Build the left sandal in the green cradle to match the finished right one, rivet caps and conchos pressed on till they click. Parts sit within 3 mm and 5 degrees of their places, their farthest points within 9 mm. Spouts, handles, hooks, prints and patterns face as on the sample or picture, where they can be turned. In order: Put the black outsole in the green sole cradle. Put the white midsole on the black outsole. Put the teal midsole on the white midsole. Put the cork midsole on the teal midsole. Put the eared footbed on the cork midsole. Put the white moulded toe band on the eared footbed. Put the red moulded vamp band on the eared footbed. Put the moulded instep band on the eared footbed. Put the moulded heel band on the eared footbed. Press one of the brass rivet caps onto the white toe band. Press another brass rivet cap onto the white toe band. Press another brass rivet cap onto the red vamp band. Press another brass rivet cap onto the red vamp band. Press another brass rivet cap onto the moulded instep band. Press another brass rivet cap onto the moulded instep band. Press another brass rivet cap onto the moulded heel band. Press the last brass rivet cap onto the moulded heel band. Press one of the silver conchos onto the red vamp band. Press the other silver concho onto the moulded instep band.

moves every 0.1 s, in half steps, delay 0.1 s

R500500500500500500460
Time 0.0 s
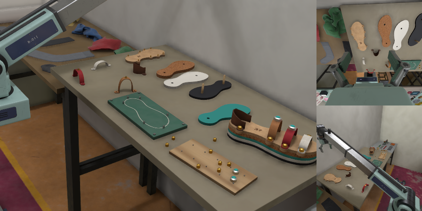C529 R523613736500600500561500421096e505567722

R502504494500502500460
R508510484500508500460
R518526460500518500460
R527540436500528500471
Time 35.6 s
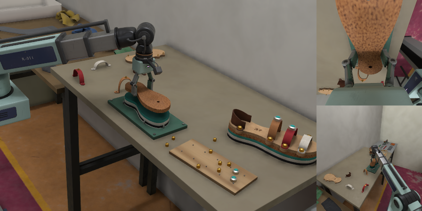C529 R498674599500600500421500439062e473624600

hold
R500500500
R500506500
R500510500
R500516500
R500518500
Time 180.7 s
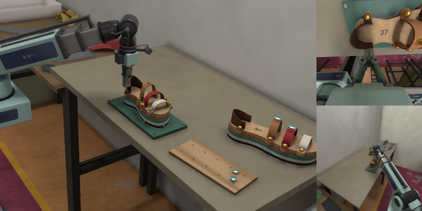C529 R482667601500600500560500420000e459619602

R559438441500478500533
R581460419500470500500
R592482406500466500500
R594500402500464500500
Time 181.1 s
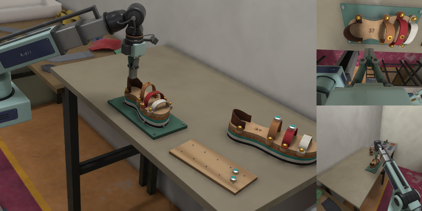C529 R490656593500600500568500427000e467609595

R594510400500464500500
R594516402500464500500
R594520402500466500500
R594524402498466500500
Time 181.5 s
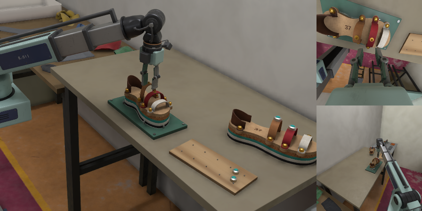C529 R506656576499600500582501443033e483608580

R594526402498466498500
R594526402498466498500
R594528404500466498500
R592530404500464500500
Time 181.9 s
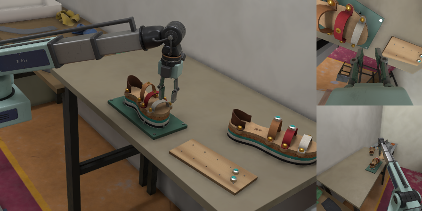C529 R523661559500600500592500461033e500611566

R592532404500464500500
R592532404500466500500
R592532402500466500500
R592534404498466498500
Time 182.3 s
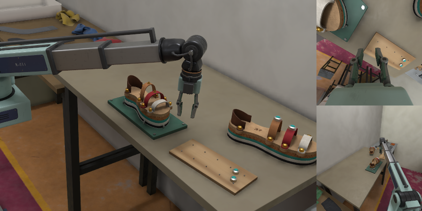C529 R538666543499600500598501481033e516615550

R592534404498466498500
R592536404498466498500
R592536404500466500500
R592540404500466500500
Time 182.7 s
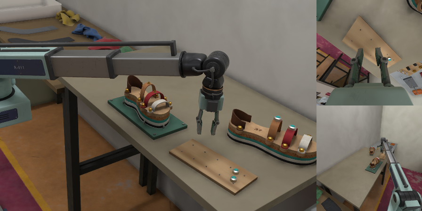C529 R554672526500600500600500501033e532620535

R588542408500466500500
R581544419500470500500
R567540431500474500500
R547536451500482498500
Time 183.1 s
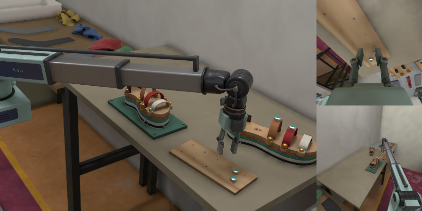C529 R570679511499600500598501521033e547625520

R527528470
R512518488
hold
hold
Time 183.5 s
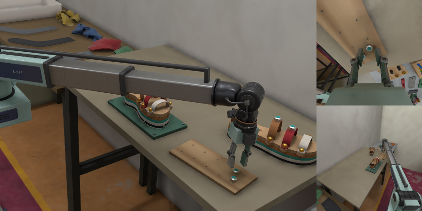C529 R576684504500600500596500529033e553630514

hold
hold
R500508500
R500516500498498500500
R500526500
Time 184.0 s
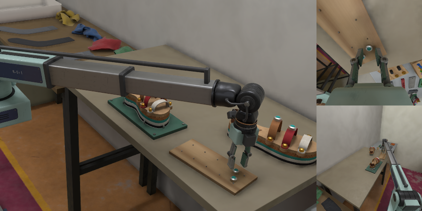C529 R576684504500600500596500529033e553631514

R500528500
R500526500
R500518500
R500510500
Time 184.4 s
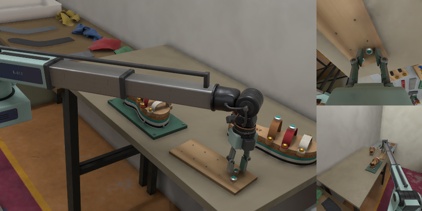C529 R576689504500600499595500530033e553635514

hold
R500500500500500500467
R500500500
hold
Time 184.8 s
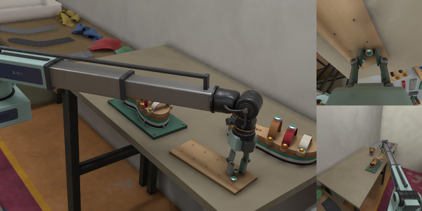C529 R576690504500600499595500530033e553636514

hold
hold
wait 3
R496490506
R488478514500502500500
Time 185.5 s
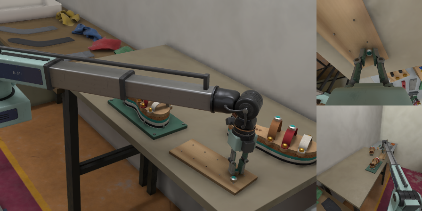C529 R576690504500600499595500530020e553636514

R467462539
R445454563500504500500
R427450583500506500500
R420452593500506502500
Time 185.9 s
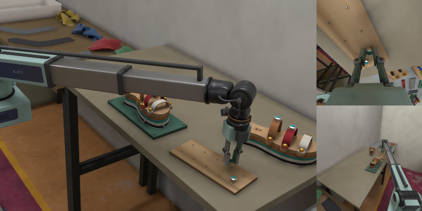C529 R570684511500600499596500528020e549631519

R416452597502506502500
R414454601502506502500
R414456602502506500500
R414456602500508500500
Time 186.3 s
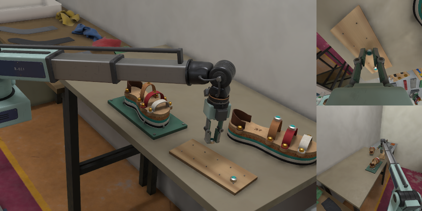C529 R556676528500600499597500525020e535624535

R414456601500508500500
R414458602
R414458602502506500500
R414460602502506502500
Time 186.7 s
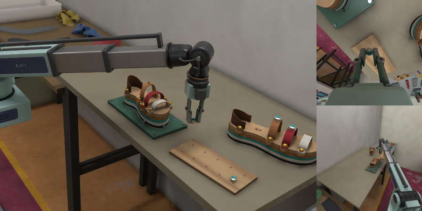C529 R541668545500600499598500521020e519618551

R414460602502508502500
R412462602500506502500
R412464602500506500500
R412468602500506500500
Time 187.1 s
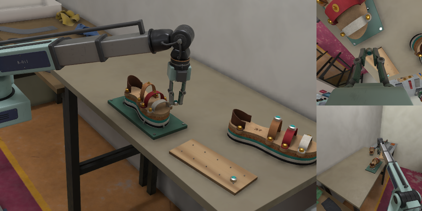C529 R526661563500600500599501517020e505612566

R420476595502506500500
R429484583502506500500
R449498561
R467506539
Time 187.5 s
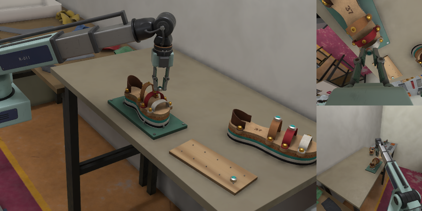C529 R512657578500600500599500513020e490609581

R484510518500502502500
hold
hold
hold
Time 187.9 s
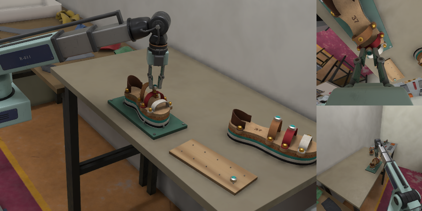C529 R509659582500600500599500512020e486610585

R500506498
R500510498500498498500
R500514498
R500514500
R500516500
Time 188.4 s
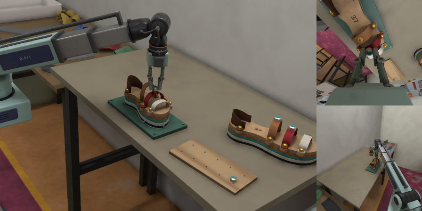C529 R509660582500600500599500513020e486611585

R500514500
R500510500
hold
hold
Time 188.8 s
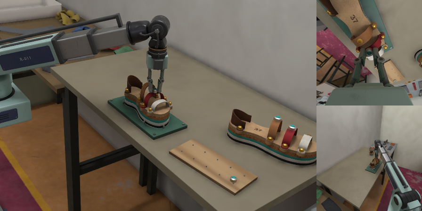C529 R509662582500600500599500513020e486613585

R502502500
R502500500
hold
R500500500500500500510
R500500500500500500509
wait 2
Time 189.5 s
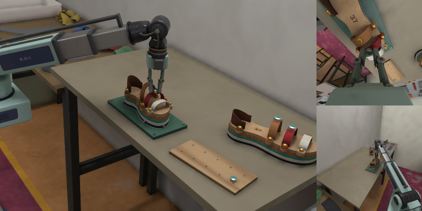C529 R510662582500600500599500513026e486613585

R500498500
R500492500
R500484500
R500478500
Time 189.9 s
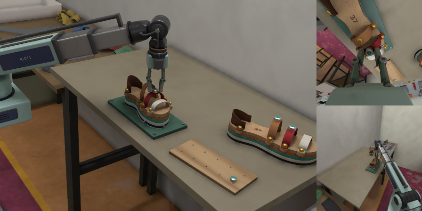C529 R510661582500600500599500513029e486613585

R500478500
hold
R500494500
R500498500
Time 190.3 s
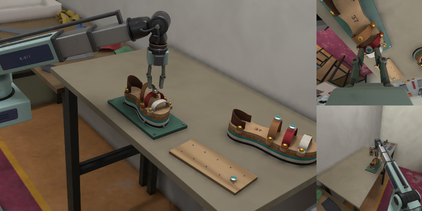C529 R510658582500600500599500513029e486610585

R500500500500500500471
hold
hold
R500500500
hold
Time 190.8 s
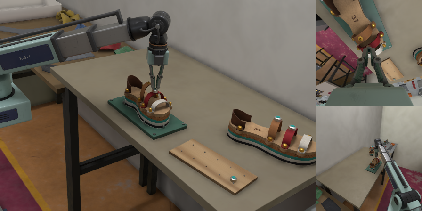C529 R510658582500600500599500513000e486610585

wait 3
R500506500
R500512500
R500518500
R500520500
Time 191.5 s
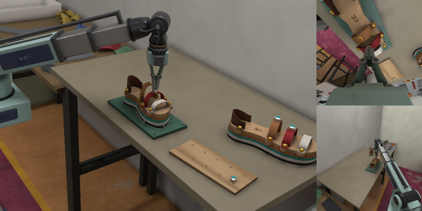C529 R510659582500600500599500513000e486610585

R500522500
R500530500
R500534500
R500540500
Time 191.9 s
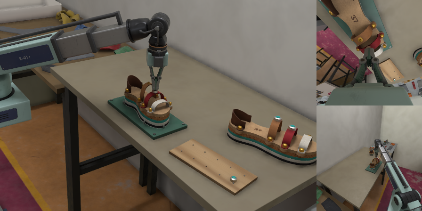C529 R510660582501600500599499513000e486611585

hold
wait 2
R500526500
R500512500
R500490498
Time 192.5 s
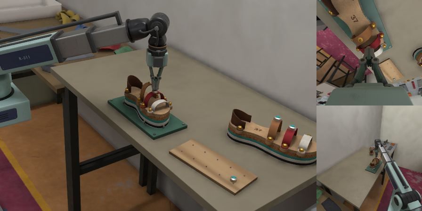C529 R509660582501600500599499513000e486611585

R504470494
R523468468
R545480439500502500533
R566504411
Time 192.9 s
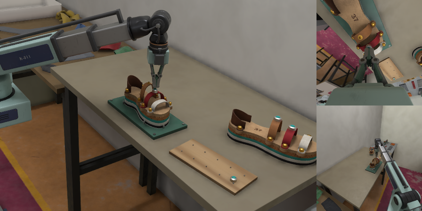C529 R510657581500600500599500513000e487608584

R574518399
R576524393
R576526393
R578528393
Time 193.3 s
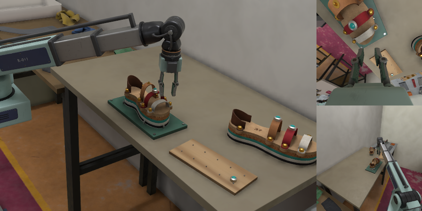C529 R522658564500600500599500512033e499609570

R576530393
R576530395
R576532395500500500500
R576532395
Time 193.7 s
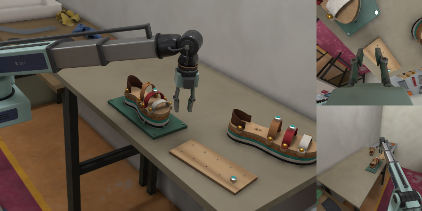C529 R535663546500600500599500512033e512613553

R576532395
R576534393
R576534395
R576536395
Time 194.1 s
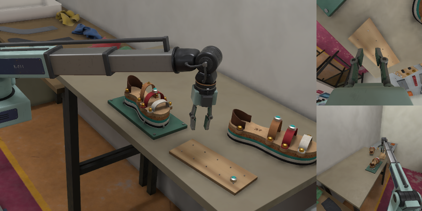C529 R547668530500600501599500512033e526617537

R574538397
R574538397
R572542397
R566542409
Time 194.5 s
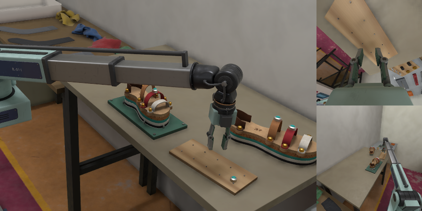C529 R561675510500600500599500512033e539622520

R555542423
R539538447
R523530470
R510518486
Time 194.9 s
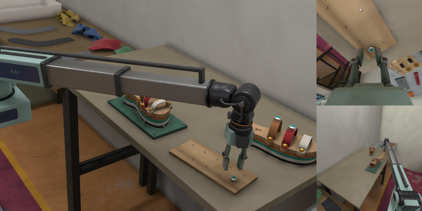C529 R571682496500600500599500512033e549628507

hold
hold
hold
R500510500
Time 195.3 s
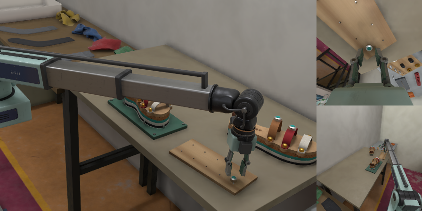C529 R573684494500600500599500512033e550630505

R500518500
R500526500
R500528500
R498526500
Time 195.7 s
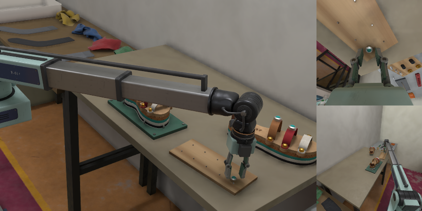C529 R573687494500600500599500512033e550633505

R500520500
hold
hold
hold
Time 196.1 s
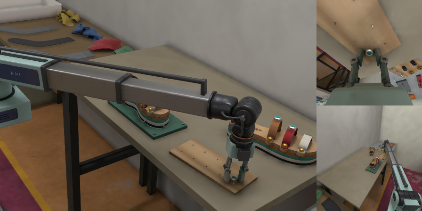C529 R573690494500600500599500512033e550636505

R500500500498500500467
hold
hold
hold
hold
